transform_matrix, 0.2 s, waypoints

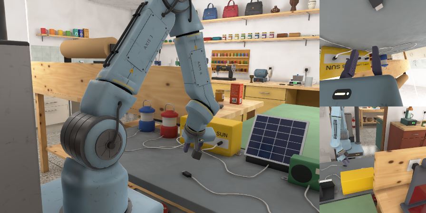R 444 0 76, 29 43 -85, -82 57 0, 35. Base. Camera -252 -448 379, 76 63 -18, 64 -77 2
matrix: -0.485 -0.823 0.295 0.444 -0.700 0.568 0.433 0.000 -0.524 0.004 -0.852 0.076; gripper: 0.035
base: 0.000 0.000 0.000

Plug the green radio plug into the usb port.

matrix: -0.370 -0.902 0.223 0.418 -0.767 0.432 0.474 -0.016 -0.524 0.004 -0.852 0.065
